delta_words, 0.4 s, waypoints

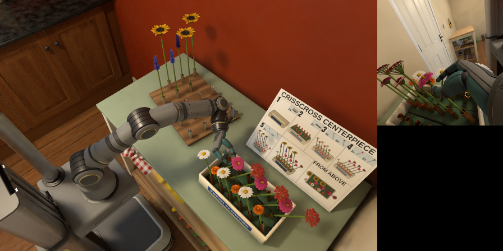R 149 832 441, 62 38 -68, -75 3 -66, 6, tips 13 26 104, 13 53 105, 6 36 61. Base. Camera 1017, -1 81 58, 100 1 0

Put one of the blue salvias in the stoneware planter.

R left 29 up 13 away 31 open 1t499499501i500500500m500500501
